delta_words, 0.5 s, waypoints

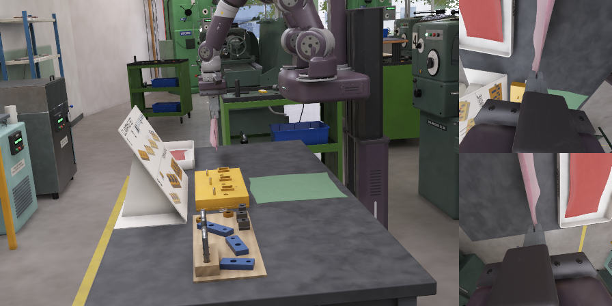R -86 314 2055, 1 100 0, -100 1 -8, 2. L -72 314 1854, 1 100 0, 100 -1 8, 2. Base. Camera 506, -1 24 97, 100 6 0

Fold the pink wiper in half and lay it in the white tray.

R right 3 up 1 tipaway 0 close 2 L right 3 up 1 cw 1 close 2 B501500499
